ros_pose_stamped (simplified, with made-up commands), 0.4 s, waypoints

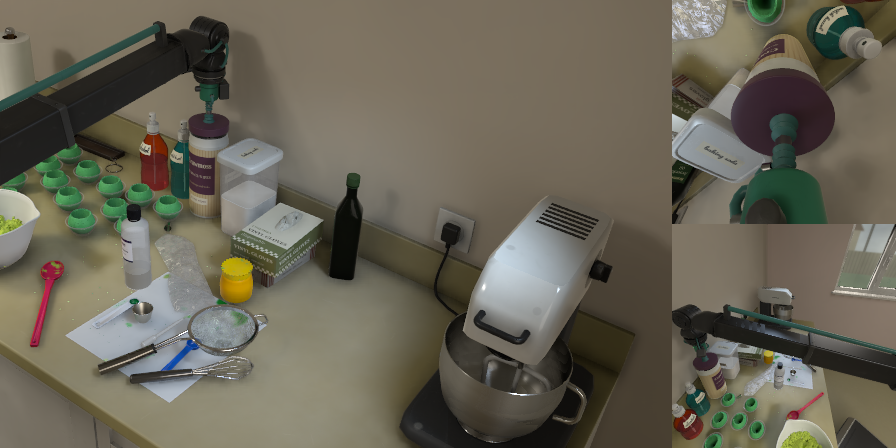R 805 699 227, 0 0 -100, -18 98 0, 0. Camera 654 -818 948, 25 81 -54, 97 -23 9
pose: {position: {x: 0.8052, y: 0.6992, z: 0.2273}, orientation: {x: -0.092, y: 0.996, z: -0.001, w: 0.001}}
gripper: {position: 0.0000}

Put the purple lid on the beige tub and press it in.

pose: {position: {x: 0.8050, y: 0.6993, z: 0.2122}, orientation: {x: -0.092, y: 0.996, z: 0.000, w: 0.002}}
